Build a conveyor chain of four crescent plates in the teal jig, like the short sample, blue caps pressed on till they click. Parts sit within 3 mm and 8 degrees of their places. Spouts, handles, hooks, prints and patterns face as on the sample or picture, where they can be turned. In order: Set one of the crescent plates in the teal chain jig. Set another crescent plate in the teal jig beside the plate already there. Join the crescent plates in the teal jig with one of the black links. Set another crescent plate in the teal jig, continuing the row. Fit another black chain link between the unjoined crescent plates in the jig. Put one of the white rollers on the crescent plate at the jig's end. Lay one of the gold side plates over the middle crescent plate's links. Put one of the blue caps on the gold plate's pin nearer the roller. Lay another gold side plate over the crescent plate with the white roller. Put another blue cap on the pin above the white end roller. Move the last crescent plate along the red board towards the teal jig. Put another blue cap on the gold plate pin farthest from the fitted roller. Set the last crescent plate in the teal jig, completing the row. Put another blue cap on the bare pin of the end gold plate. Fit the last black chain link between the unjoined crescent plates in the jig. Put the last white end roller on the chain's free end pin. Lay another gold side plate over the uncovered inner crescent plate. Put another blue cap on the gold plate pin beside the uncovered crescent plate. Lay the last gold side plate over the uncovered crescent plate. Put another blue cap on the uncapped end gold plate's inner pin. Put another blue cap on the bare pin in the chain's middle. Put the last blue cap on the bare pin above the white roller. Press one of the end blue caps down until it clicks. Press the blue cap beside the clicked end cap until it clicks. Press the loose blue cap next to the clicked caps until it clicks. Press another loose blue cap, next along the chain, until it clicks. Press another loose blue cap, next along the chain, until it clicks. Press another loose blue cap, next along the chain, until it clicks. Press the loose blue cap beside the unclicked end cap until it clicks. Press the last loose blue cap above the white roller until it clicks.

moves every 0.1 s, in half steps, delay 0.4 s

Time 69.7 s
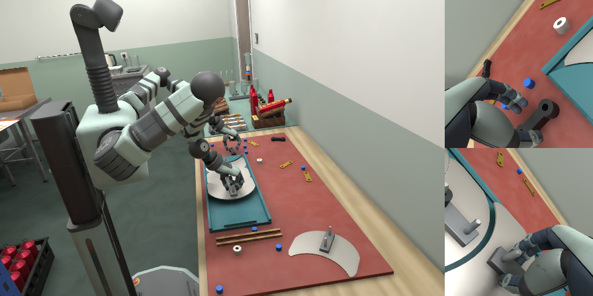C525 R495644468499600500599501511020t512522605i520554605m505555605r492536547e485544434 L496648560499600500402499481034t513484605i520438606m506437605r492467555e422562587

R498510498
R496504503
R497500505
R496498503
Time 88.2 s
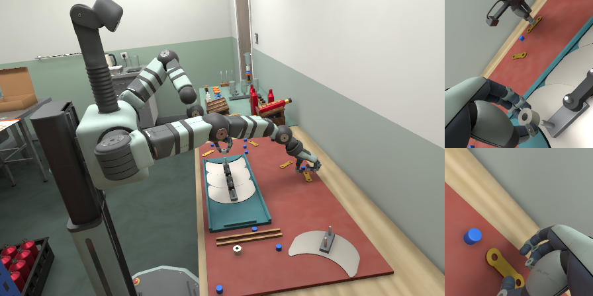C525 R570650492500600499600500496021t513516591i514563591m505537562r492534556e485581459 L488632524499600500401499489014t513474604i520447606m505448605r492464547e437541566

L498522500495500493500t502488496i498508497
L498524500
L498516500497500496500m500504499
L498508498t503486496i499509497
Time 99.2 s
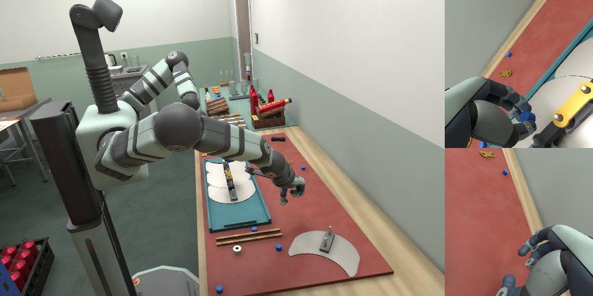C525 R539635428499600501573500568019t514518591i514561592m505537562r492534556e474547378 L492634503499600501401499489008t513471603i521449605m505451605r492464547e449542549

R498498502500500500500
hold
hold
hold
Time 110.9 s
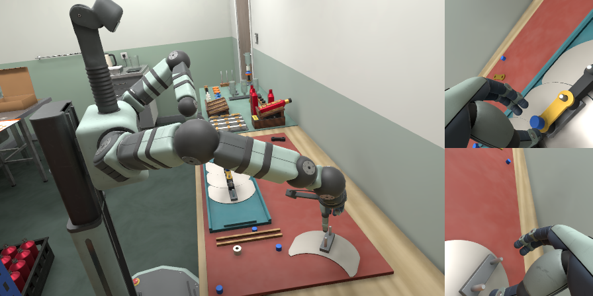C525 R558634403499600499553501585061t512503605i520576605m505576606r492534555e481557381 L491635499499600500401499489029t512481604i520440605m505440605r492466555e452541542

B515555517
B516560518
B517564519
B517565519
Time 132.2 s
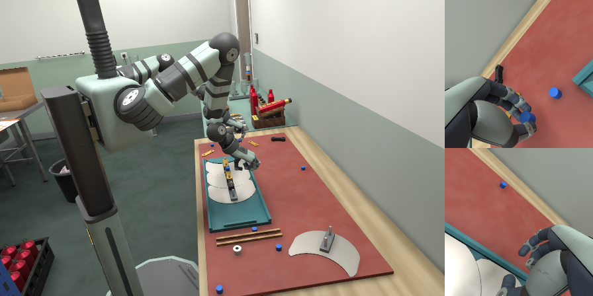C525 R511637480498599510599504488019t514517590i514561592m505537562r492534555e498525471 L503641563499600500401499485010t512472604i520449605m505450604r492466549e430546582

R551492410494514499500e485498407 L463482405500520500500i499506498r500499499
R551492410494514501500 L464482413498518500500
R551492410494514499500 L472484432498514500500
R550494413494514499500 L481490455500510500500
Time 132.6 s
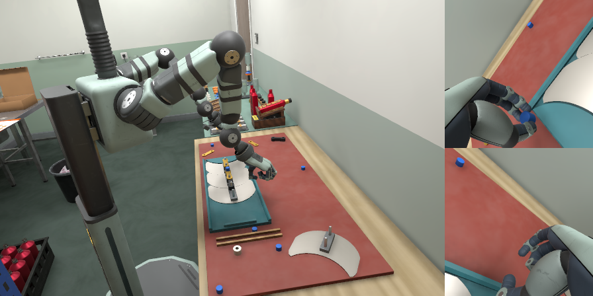C525 R522636461498600507597503477019t514517590i514561592m505537562r492534555e501522447 L495636541499600500400499502010t512472604i520449605m505450604r492465548e431540578

R548494415494514499500 L487494478500506500500
R545494422496514499500 L495498493
R535494440498510498500
R520496459498506498500
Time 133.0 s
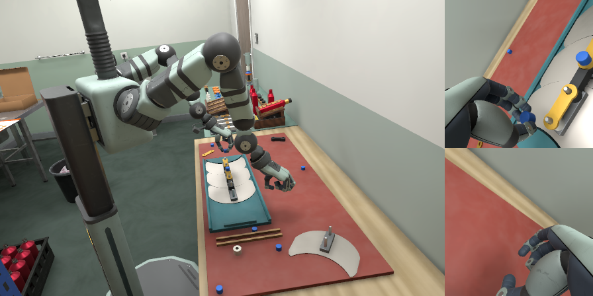C525 R533636441499600503594503467019t514517590i514561592m505537562r492534555e497522429 L489633525500600500401500514009t512472604i520449605m505450604r492464547e434537571

R508496480
R501496494
hold
Lt500490497m501504499
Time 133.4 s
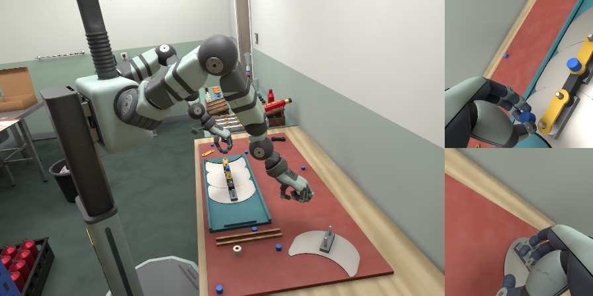C525 R542635427499600501591502460019t514517590i514561592m505537562r492534555e495522422 L488633523499600500401499516009t512472604i520449605m505450604r492464547e435536570

hold
hold
R496498503
hold
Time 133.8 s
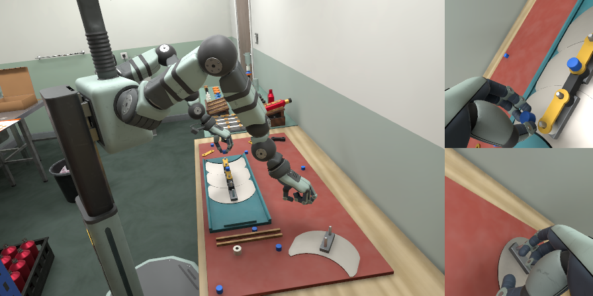C525 R542635425499600501591501459019t514517590i514561592m505537562r492534555e494522421 L488633523499600500401499516009t512472604i520449605m505450604r492464547e435536570

Lt501489497i499507498m499505498
hold
Lt502488496
hold
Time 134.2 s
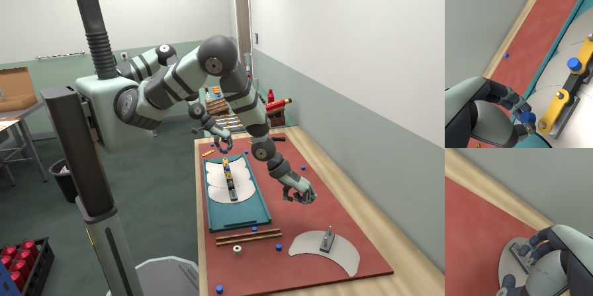C525 R542635425499600501591501459019t514517590i514561592m505537562r492534555e494522422 L488633523499600500401499516009t512471604i520449605m506450605r492464547e435536570

Rt500500501i500501501m500500501 Lt502491497i499505498m500504498
Rt500496507i500507508m499500510
Rt500486513i501517513m499510528
Rt499477511i504522510m499535539 Lt502490497
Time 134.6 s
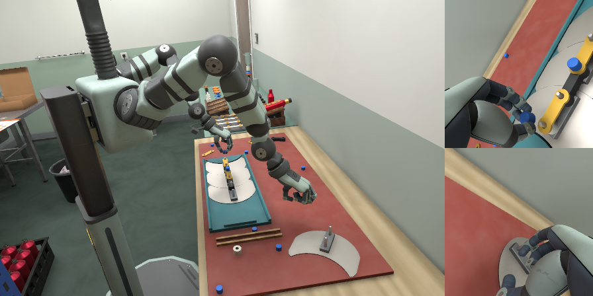C525 R542635425499600500591501459019t514517590i514561592m505537562r492534555e494522422 L488633523499600500401499516009t511471604i520450605m505450605r492464547e435536570

Rt499477505i506519503m501546531
Ri504508500m501540514
Ri503504499m501524502
Ri501502500
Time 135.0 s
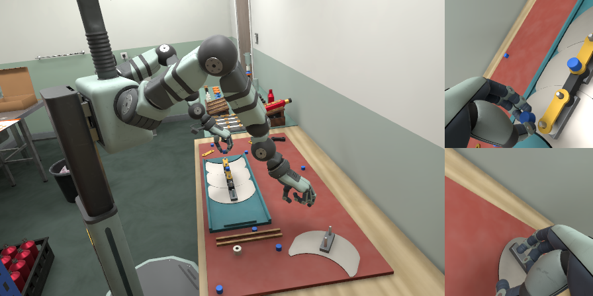C525 R542635425499600500591501459029t514512598i514570601m504537575r492534555e494522422 L488633523499600500401499516009t512472604i520450605m505450605r492464547e435536570

hold
hold
hold
R498496498500502500500t500502501 L496500501
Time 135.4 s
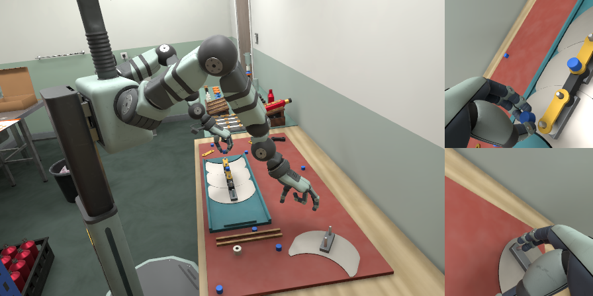C525 R542635425499600501591501459081t513490603i520588604m505587606r492534555e494522422 L488633523499600500401499516009t512472604i520450605m505450605r492464547e435536570

R505490485500504500500t500509501i500497501m500496500 L496510501505500505500
R518488468500506500500t500512501i500493501m500493500 L498522500508500511500
R531500443500508500500t500513501i500490501m500490500 L498522498
R540514427500510500500t500511500i500490500m500489500 L498516498
R542520422500512500500t500505500i500490500m500489500e509542474 L498508500500500500500
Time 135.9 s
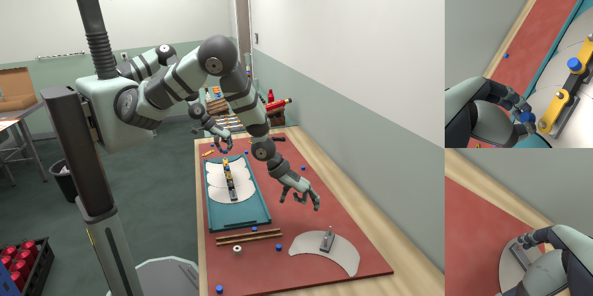C525 R542635425499600501591501459081t513490603i520589604m505589605r492534555e494522422 L488633523499600500401499516009t512472604i520450605m505450605r492464547e435536570

R540522427498512500500t500504500i500496500m500495500e511546475
R530520445500510498500i500496500m500495500 Le501508504
R517516464500506498500t500503500i500501500m500499500
R507508484t500508500i500498500m500497500r500500499
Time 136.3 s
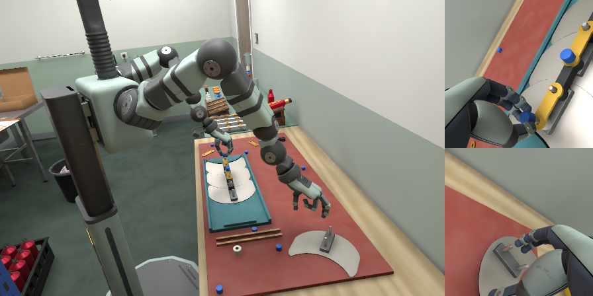C525 R549636414499600501588502453062t513504605i520578606m505579605r492534555e494525419 L488637523495600504401494515009t512472604i520450605m505450605r492464547e437538567

Rt499500500r499500500
R496498501t500502500m500498500
Rt500497500i500498500r500500501
R496498499 L498500498
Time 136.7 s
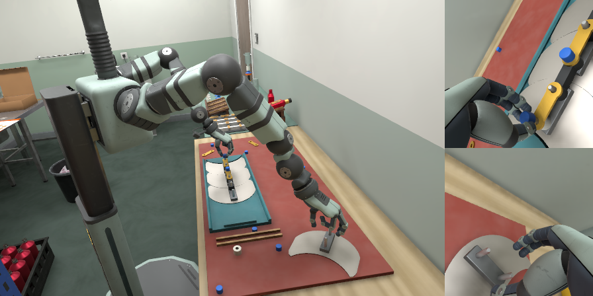C525 R556640402499600500585501447052t513508605i520573606m505572605r492534555e496532414 L488638523494600504401494515009t512472604i520450605m505450605r492464547e437539568

L498506498500500502500
L498512498
L498512500t503491497i498506498m500503499
L496510501
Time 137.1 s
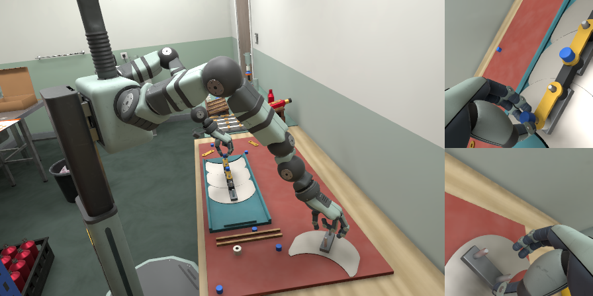C525 R556641401499600500585501447047t513511605i520571606m505570605r491534555e496533414 L488638523494600504401494515009t512472604i520450605m505450605r492464547e437539568

L496508499
hold
L496504499t502489497i499507498m500504499
Lt502487496
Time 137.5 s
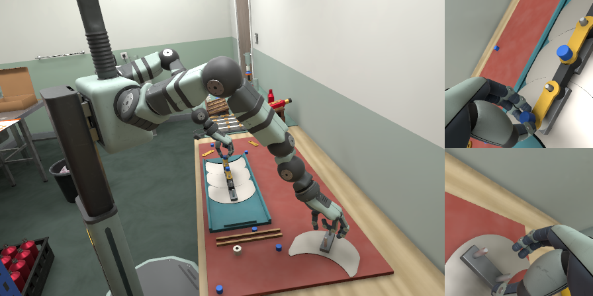C525 R556641401499600500585501447048t513509605i520570606m505570605r492534556e496533414 L488640523493600504401493515009t512472604i520450605m505450605r492464547e438541567

Lt502485495i499508497m500505498
hold
R498502500t500501500i500499500m500498500 Lt502489497i499506498m500504499
R498522500t500505500i500495500m500495500 Lt501497499i499502500m500501500
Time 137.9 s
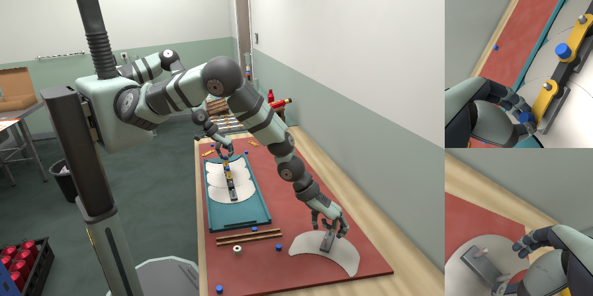C525 R556641401499600500585501447048t513509605i520570606m505570605r492534556e496533414 L488641523494600504401493515009t512472604i519450605m505450605r492464547e438541567

R500542500t500508500i500492500m500492500 L496500501t500501500i500499500m500499500
R498550500t500510500i500490500m500490500 Li500499500
R498544500t500511500i500489500m500489500 Lt501501500i500499500m500499500
R496528501t500510500i500494500m500495500 L496500499i500499500m500498500
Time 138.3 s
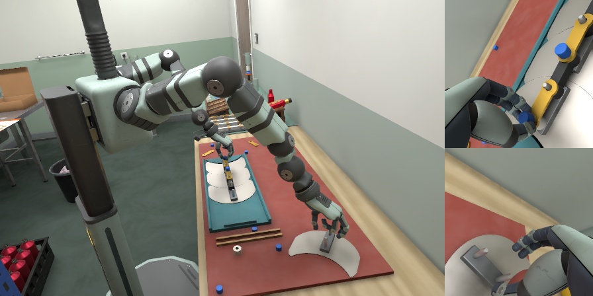C525 R556641401499600500585501447048t513509605i520570606m505570605r492534556e496533414 L488641523494600504401493515008t512471604i520451604m505450605r492464547e438541567

R496514503t500504500i500494500m500495500 Lt501503500i500497500m500496500
R496506503502500500500t500507498i500496499m500497499 Lt501507500i500492500m500491500r500501502
R498504502t502522492i499489496m500490495r500500498 L500494500m500490500r500501504
Rt504533484i498484493m499484492 L500484502500500498500m500494500r500501504
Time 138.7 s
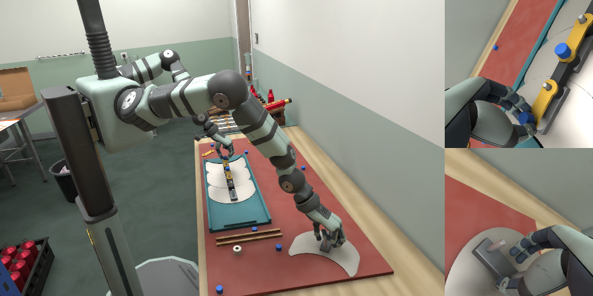C525 R556651401499600500585501447027t513519605i520559606m505559605r492534556e499542414 L488641523493600504401493515012t511473604i520449605m505449605r492464547e438541567

Rt503531486i498485494m499486493r500500498 L498474502497500496500m500499500r500501505
Rt504534484i498484494m500484493r500500498 L496472501495500493500r500501505
Rt504534484i498483494m500484493r500500498 L498476500494498491500
Rr500500498 L498486500
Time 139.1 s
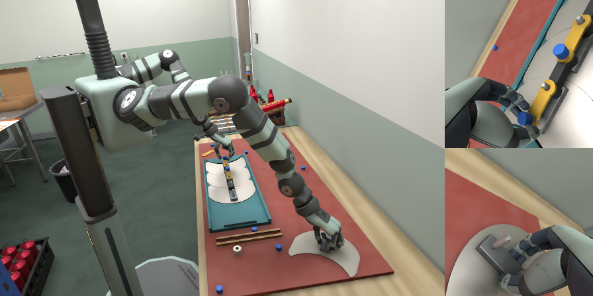C525 R556653401499600500585501447020t513522605i520555605m505555605r492534554e499543414 L487640522493600504401493516025t513479604i520442605m505441605r492465549e438541567

Rt504531486i497484495m499485494r500500498 L498494500498500498500
Rt503528488i497486495m500487494r500500498 Lt500501501
Rt503526490i498487496m500488495r500501498
Rt503524491i499488496m500489496r500501498
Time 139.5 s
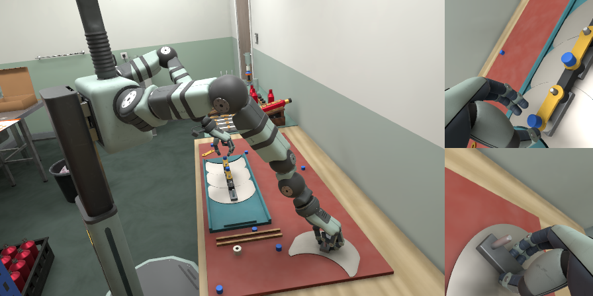C525 R556653401499600501585501447019t513523604i520554605m506555604r492534552e499544414 L487635523498600501401498515028t513481604i520441605m505440605r492466555e436538569

Rt503523492i499489497m500490496
Rt503522493r500501498 L500500502
Rt502521493i499490497m499491497
Rt502520493
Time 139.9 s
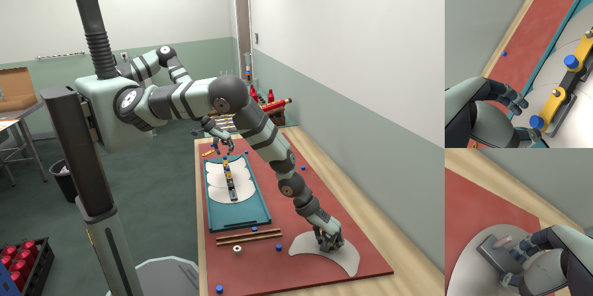C525 R556653401499600500585501447019t513523604i520554605m505555605r492535548e499544414 L487635523499600500401499515029t512482605i520441605m505440605r492466555e435538570

L498500500
Rt503523492m500490496
Rt503525491i498489496m500489496
R497490505t503526490i498488496m500489495
R498470509500502500500
R495452525500512500500m499488495
R492440553498530498500 L495498503500500498500
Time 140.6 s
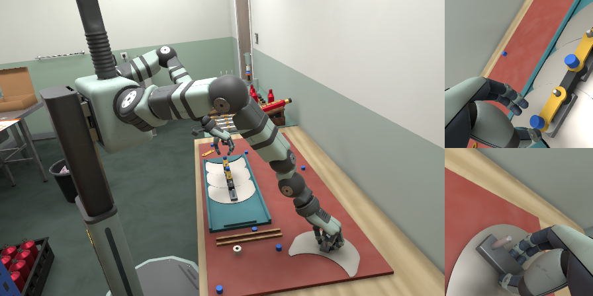C525 R556653401499600500585501447020t513522604i520554605m505554605r492536546e499544414 L488635523498600500401499515029t512482605i520441605m505440605r492466555e435538570

R486450580498542498500
R484472595498548498500t503524491m499488495
R484484601498550500500
R485492599498550500500t503523492i499488496m500489495
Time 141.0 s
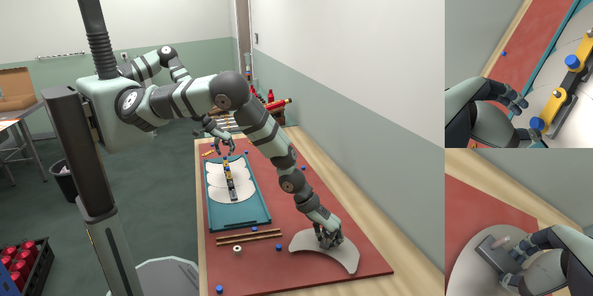C525 R556650403498600501583502444020t513523604i520555605m506555605r492536546e499540415 L488635523498600500401498515029t512482605i520441605m505440605r492466555e435538570

R485498599500550498500t502522492
R482504593500550498500m500490496
R482510583500544498500t502522493i498489497
R486520560500536500500
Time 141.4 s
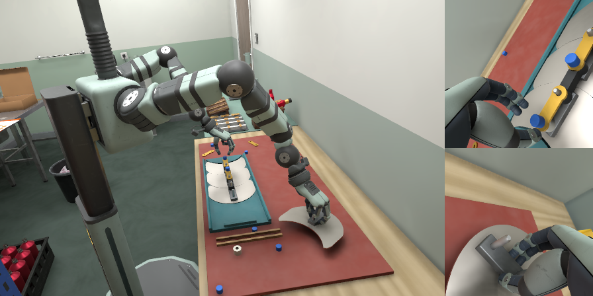C525 R554644421499600499560500420020t513523604i520555605m504555605r492536546e505538430 L488635523499600500401499515029t512482605i520441605m505440605r492466555e435538571

R491522535500522500500t501521494
R495518513500510500500t501520494i499490497m500491496
R495508503t501518494m500492496
R496498499t501516495i499492497m500493497
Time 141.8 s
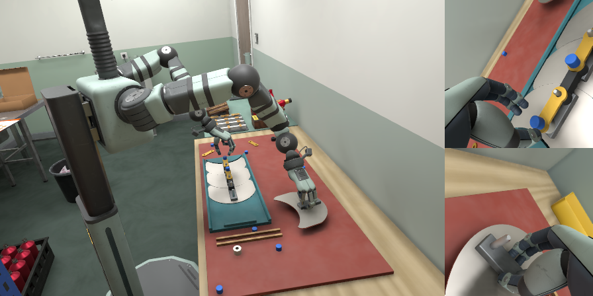C525 R552646440499600499529499404020t514522604i520555605m505555605r492536546e509545451 L488635523499600500401499515029t512482605i520441605m505440605r492466555e435538570

Rt501514496i499493498
L496498501
Rt501517495i499491498m499492497
R496500499t500509498i499495499m500496499
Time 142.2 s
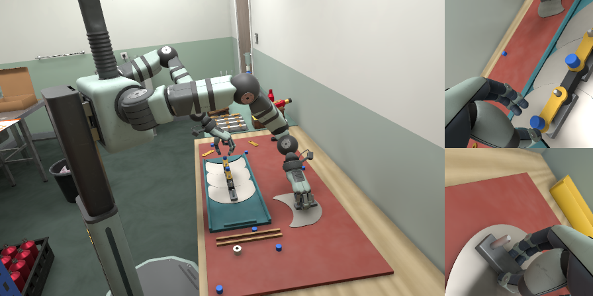C525 R552651445499600498519499402020t513522605i520555606m505555605r492536546e509552458 L488635523499600500401499515029t512482605i520441605m505440605r492466555e435538570

Rt500499500i500500499m501500500
Ri500501500m500501500
Ri500501500
R498498500t500500499i500501500m500501500
Rt500499500i500501500m500502500
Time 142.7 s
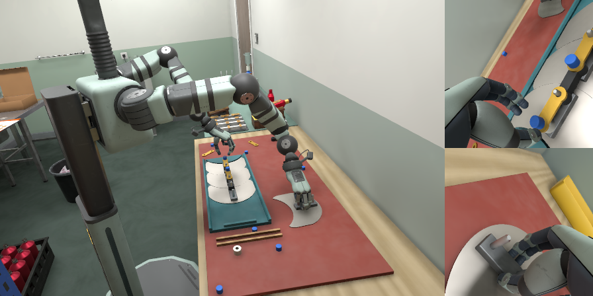C525 R552651445499600498519499402020t514522605i520555606m505555605r492536546e509552458 L488635523499600500401499515029t512482605i520441605m505440605r492466555e435538570

Rt500495500i500505500m500505500
R496494501t499493500i500508500m500507500r500499504
R496484501t499495500i500506500r500498506
R498466498t499498500r500498506
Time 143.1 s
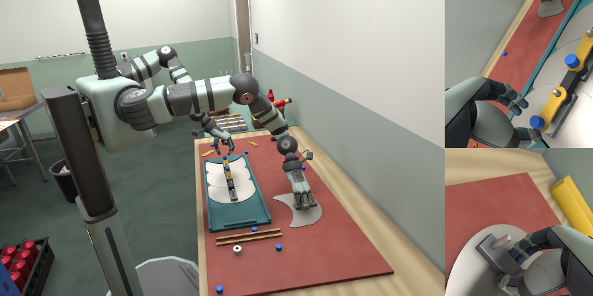C525 R552651445499600499519499402024t514520605i520557606m506557605r492536546e509552458 L488635523499600500401499515029t512482605i520441605m505440605r492466555e436538570

R498446498r500499505
R498432500
R496434501502500498500r500500502
R496446499
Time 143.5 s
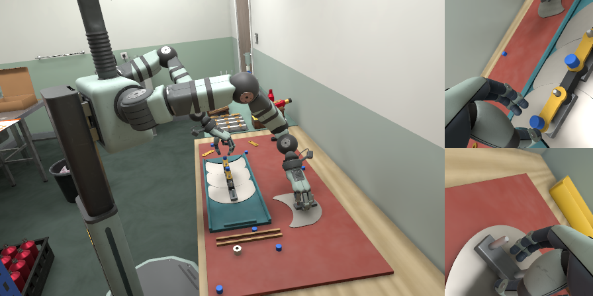C525 R552650445499600499519499402037t513514605i520564606m506563606r492534551e509551457 L488635523499600500401499515029t512482605i520441605m505440605r492466555e436538570

R498466498
R498486500
R498496500
hold
